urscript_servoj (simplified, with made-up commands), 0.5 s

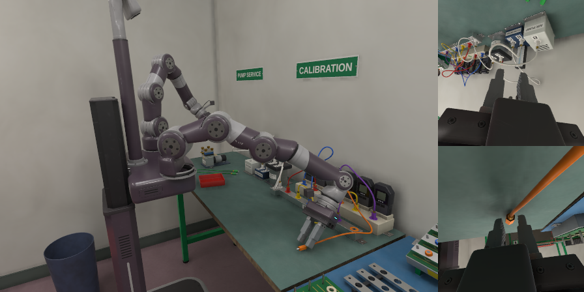R joints 32 70 33 19 156 -92 149, 372 -494 28, -66 -6 -75, 9 -100 0, 23. L joints 33 0 24 121 -108 -47 -133, 416 231 264, 54 -48 -69, 67 74 0, 23. Torso joints 710. Base. Camera -150 -1024 533, 40 88 -25, 91 -42 -5
right: servoj([0.5667, 1.2292, 0.5830, 0.3311, 2.7240, -1.5985, 2.5998])
right: rq_move(193)
left: servoj([0.5705, -0.0003, 0.4262, 2.1159, -1.8891, -0.8245, -2.3138])
left: rq_move(192)
set_torso([0.710])
set_base([0.000, 0.000, 0.0000])

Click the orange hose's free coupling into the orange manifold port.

right: servoj([0.5724, 1.2252, 0.6029, 0.3367, 2.7208, -1.5748, 2.6042])
